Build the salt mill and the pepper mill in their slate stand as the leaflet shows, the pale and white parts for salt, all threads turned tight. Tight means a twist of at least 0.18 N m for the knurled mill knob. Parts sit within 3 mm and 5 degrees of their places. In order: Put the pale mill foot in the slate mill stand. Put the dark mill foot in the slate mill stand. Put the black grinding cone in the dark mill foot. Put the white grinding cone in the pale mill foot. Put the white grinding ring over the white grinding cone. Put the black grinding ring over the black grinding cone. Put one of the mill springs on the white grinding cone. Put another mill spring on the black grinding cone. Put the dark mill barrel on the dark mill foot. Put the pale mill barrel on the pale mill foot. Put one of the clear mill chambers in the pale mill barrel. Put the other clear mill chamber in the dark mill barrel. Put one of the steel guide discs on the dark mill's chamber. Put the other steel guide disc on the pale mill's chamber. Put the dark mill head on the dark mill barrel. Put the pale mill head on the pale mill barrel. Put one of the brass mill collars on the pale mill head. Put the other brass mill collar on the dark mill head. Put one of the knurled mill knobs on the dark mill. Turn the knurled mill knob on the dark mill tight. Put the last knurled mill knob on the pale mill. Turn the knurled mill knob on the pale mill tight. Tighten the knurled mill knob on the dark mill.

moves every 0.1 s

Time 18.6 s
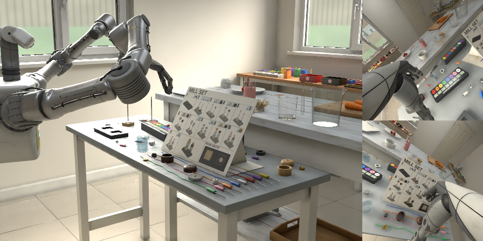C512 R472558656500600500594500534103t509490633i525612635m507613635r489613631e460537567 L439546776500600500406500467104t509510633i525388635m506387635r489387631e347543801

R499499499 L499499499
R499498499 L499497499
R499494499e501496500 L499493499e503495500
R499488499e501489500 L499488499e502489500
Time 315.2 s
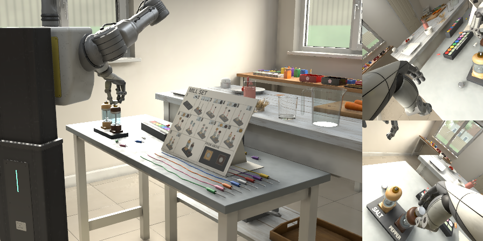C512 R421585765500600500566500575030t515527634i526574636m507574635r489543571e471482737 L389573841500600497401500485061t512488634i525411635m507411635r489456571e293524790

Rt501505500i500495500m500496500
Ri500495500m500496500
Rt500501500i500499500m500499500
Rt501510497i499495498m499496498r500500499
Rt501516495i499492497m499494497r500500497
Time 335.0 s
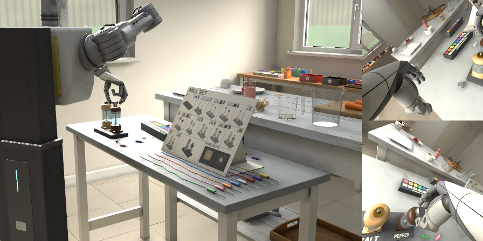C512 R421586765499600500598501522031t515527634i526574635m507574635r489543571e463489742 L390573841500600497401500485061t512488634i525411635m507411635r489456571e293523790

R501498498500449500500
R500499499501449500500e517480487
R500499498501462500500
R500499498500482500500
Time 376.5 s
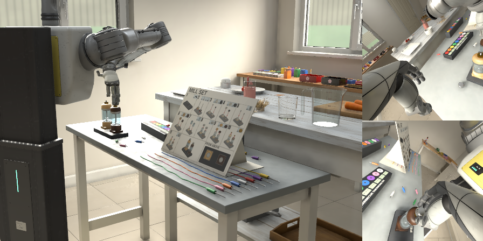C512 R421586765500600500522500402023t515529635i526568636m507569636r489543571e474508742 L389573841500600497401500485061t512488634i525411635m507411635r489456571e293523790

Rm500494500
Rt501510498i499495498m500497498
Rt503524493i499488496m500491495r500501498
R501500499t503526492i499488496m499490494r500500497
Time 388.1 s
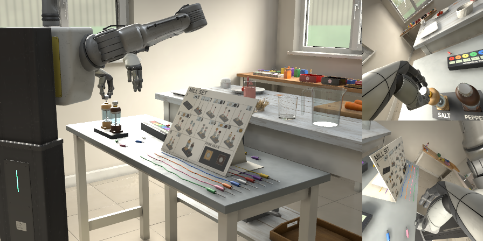C512 R451563722500600500525500403038t514523634i525578635m507578635r489543571e510490708 L407583786500600499451499413020t515468634i525432635m507431635r489453560e311553789

L499509499t500483495
L499505499t500483495
Lt500483495
Lt500483495
Lt500483495
Lt500483495
Lt500483495
Lt500484495
Lt500485496i499508498
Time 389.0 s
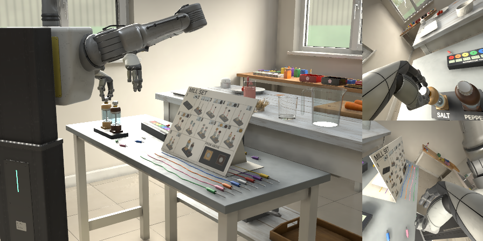C512 R451563722500600500525500403038t514523634i525578635m507578635r489543571e510490708 L407585786500600499451500413020t515468634i526433635m507432635r489453560e311555788

L500500499500504500500t500485496i499507498m500506498
L500500499500521500500t500486496
L499500499500539500500t500487496e464478499
L498500499500548500500t499487496
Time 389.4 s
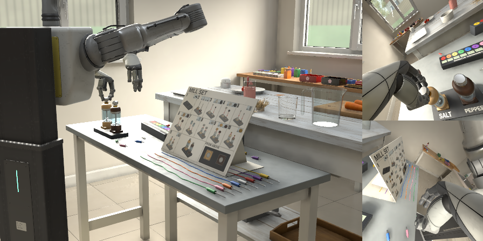C512 R451563722500600500525500403038t514523634i525578635m507578635r489543571e510490708 L407585786499600500428499430020t515469634i526433635m507432635r489453560e303550788

L499500499500551499500t499487496m499505498
L500500499499551499500t499487496
L500500500499551499500t500486496
L499500500499551499500t500485496m500506498
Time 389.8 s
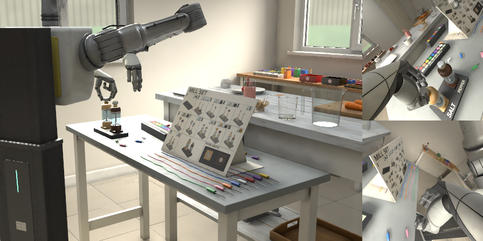C512 R451563722500600500525500403038t514523634i525578635m507578635r489543571e510490708 L407585786499600500400499497020t515469633i526433635m506432634r489453560e294536789

L499499500499551499500t500484496i498508498m500507498
L500499500499550500500t500483496
L501499499499551500500t500484495
L501499499499551500500t499485496
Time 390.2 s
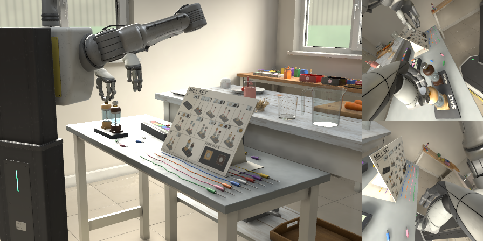C512 R451563722500600500525500403038t514523634i525578635m507578635r489543571e510490708 L406585786500600501423499564020t516468634i525432635m506431635r489453560e303528793

L501500499499552500500t499487496m500506498
L501499498500551500500t499488497i499507498
L501499498500551501500t499489497m501505498
L501499498500552501500t499489497
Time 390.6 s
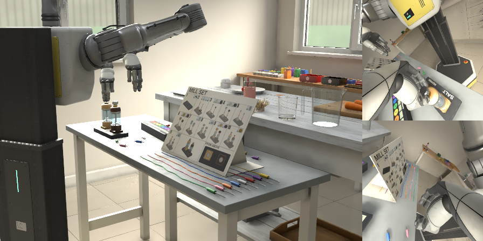C512 R451563722500600500525500403038t514523634i525578635m507578635r489543571e510490708 L407585786501600500487500599020t515469634i525432635m506432635r489453560e322530796

L501500498500552501500t499489497i499506498m500504499e551493501
L501500498501552501500t499489497e547472501
L500499499501548501500t498489497e543459499
L499499499500530501500t498489497m500505498e529471498
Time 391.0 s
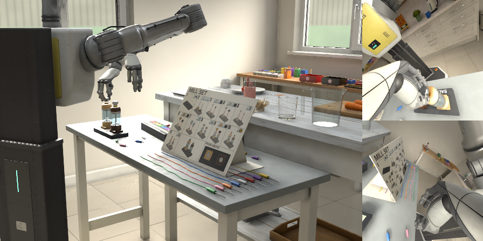C512 R451563722500600500525500403038t514523634i525578635m507578635r489543571e510490708 L407585786501600500556499583021t515469634i525432635m506431635r489453560e340521796

L499499499500512501500t499488497i499507498
Lt498488497
Lt498488496
Lt498492498i499505499m500503499
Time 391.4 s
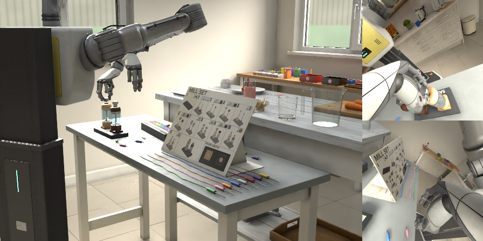C512 R451563722500600500525500403038t514523634i525578635m507578635r489543571e510490708 L407585786500600500564500577020t515469634i526432635m507431635r489453560e343517796

L500499499t498492498
Lt499496499i500502499m500502499
Lt500499500i500500499m500501500
Lt500501500m500499500
Li500499500
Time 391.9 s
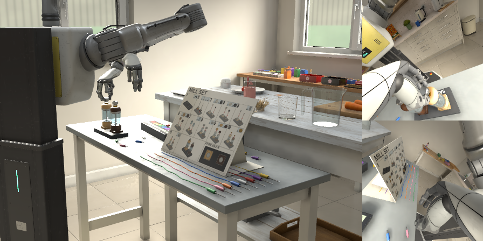C512 R451563722500600500525500403038t514523634i525578635m507578635r489543571e510490708 L407585786500600500564500577022t515470634i526431635m507431635r489453560e343517796

Lt500501500m500499500
Li500499500m500499500
Lt500502500i500497500m500497500
hold
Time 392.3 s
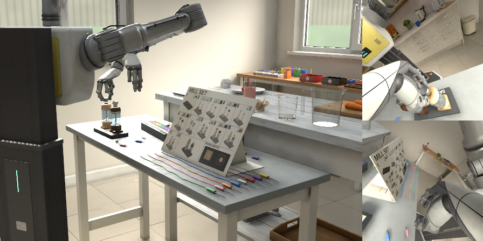C512 R451563722500600500525500403038t514523634i525578635m507578635r489543571e510490708 L407585786500600500564500576026t515471634i526429635m507429635r489453560e343517796

Lr500501501
Li500498500m500499500r500502505
L499500499500489500500r500503507
Re500502501 L499500499500469500500m500499500r500502507e482500502
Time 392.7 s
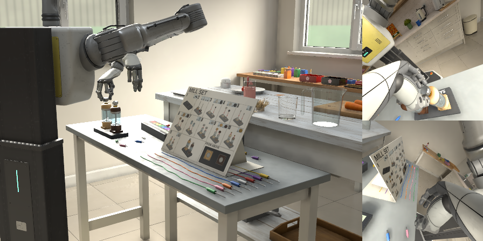C512 R451563722500600500525500403038t514523634i525578635m507578635r489543571e510490708 L407585786500600500560500580030t515472634i526426635m507427635r489455565e342517796

L499499500500455500500r500501505
L498499500500450499500r500500504
L498499499500449499500e457497501
L498499499500449499500
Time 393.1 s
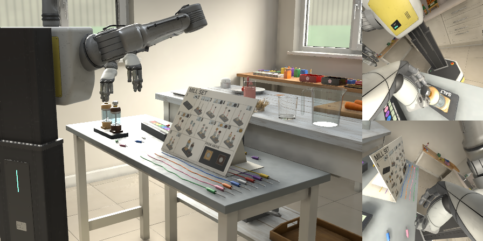C512 R451563722500600500525500403038t514523634i525578635m507578635r489543571e511490708 L407585786499600501496499600030t515472634i526426635m507426635r489456571e327516797

L499498499500449499500
L499499499500449499500e455490494
L499499499500450499500
L499499500500451499500e468480492
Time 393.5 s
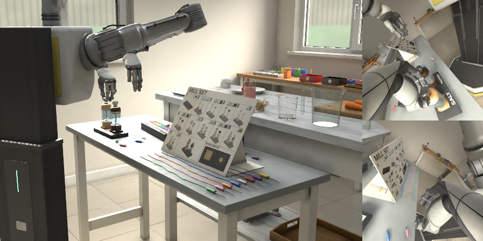C512 R451563722500600500525500403038t514523634i525578635m507578635r489543571e511490708 L407585786498600501429498571031t515473634i526426635m507426635r489456571e309511795

L499500500500453499500
L499499498500457498500e478493493
L500498496500461498500e476526494
Re501503500 L500499496501458499500e477552495
